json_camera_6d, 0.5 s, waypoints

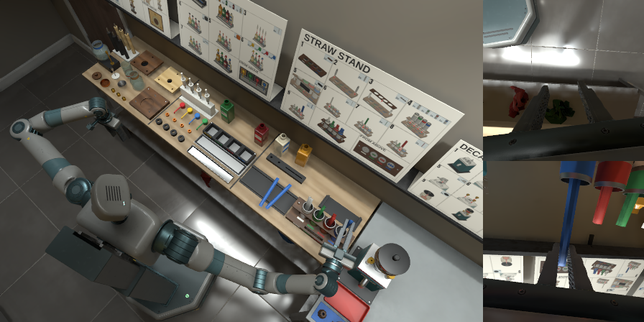R 434 253 1257, 47 -80 37, -88 -41 22, 16. L -652 -130 1657, 2 45 89, -88 -41 22, 55. Base. Camera 1488, -2 -46 -89
{"right": {"position": [0.434, 0.253, 1.257], "rotation": [0.030, 0.431, 0.902, -0.884, -0.409, 0.225], "gripper": 0.016}, "left": {"position": [-0.652, -0.130, 1.657], "rotation": [-0.467, 0.791, -0.396, -0.884, -0.409, 0.224], "gripper": 0.055}, "base": [0.000, 0.000, 0.000]}

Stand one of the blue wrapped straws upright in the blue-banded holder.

{"right": {"position": [0.439, 0.284, 1.335], "rotation": [0.019, 0.449, 0.893, -0.885, -0.408, 0.224], "gripper": 0.000}, "left": {"position": [-0.652, -0.130, 1.657], "rotation": [-0.467, 0.791, -0.396, -0.884, -0.409, 0.225], "gripper": 0.055}, "base": [0.000, 0.000, 0.000]}
